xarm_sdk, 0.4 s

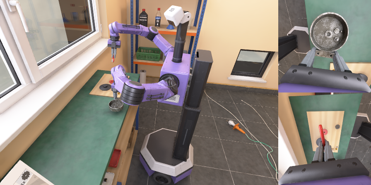R 541 -76 1055, 8 10 -99, -95 -29 -11, 8. L 379 212 870, 0 0 -100, 100 -6 0, 57. Base. Camera 19 1017 1528, 22 -79 -57, -96 -28 2
right.set_servo_cartesian([540.7, -76.1, 1054.6, -173.9, 4.2, -72.7])
right.set_gripper_position(73)
left.set_servo_cartesian([379.1, 211.7, 869.9, 180.0, 0.2, 86.3])
left.set_gripper_position(519)
base.move(0.0, 0.0, 0.0)

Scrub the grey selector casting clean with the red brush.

right.set_servo_cartesian([540.7, -75.9, 1054.6, -173.9, 4.2, -72.7])
right.set_gripper_position(1)
left.set_servo_cartesian([379.3, 211.7, 874.0, 180.0, 0.1, 86.2])
left.set_gripper_position(427)
